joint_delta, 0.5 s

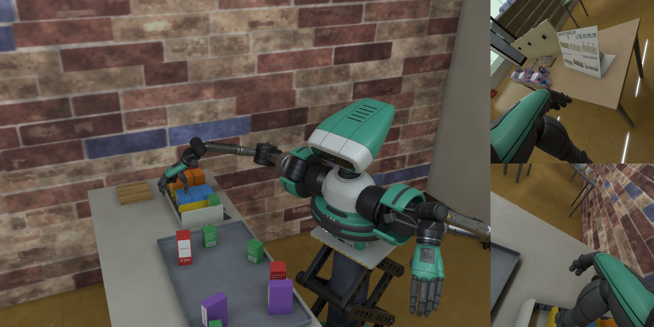R joints 129 116 -101 107 66 -75 25, 369 -624 986, 0 -2 -100, 82 -57 1, 74, tips 15 2 125, 24 91 126, 6 91 125, -10 41 66, -21 39 60. L joints 108 117 -59 144 88 -95 53, 299 402 1086, -1 1 -100, -87 -50 0, 96, tips 15 12 123, 21 -106 124, 4 -106 125, -13 -107 122, -28 -104 102. Torso joints 215. Base. Camera 1226 781 1914, -60 -67 -44, -75 67 0

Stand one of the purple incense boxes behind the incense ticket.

R517387432511730578208499t500500500i500500500m500500500r500500500l500500500 L501499502499501499499500 B500500500
